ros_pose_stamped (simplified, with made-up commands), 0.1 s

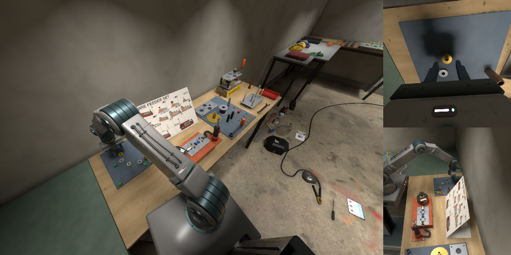R 620 265 56, 0 0 -100, 19 -98 0, 42. Base. Camera -9 107 765, 57 -36 -73, -54 -84 0
pose: {position: {x: 0.6203, y: 0.2649, z: 0.0560}, orientation: {x: 0.995, y: 0.096, z: -0.001, w: 0.001}}
gripper: {position: 0.0423}
base: {forward: 0.0000, left: 0.0000, turn_left: 0.000}

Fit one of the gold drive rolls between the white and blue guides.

pose: {position: {x: 0.6198, y: 0.2642, z: 0.0344}, orientation: {x: 0.995, y: 0.097, z: 0.000, w: 0.001}}
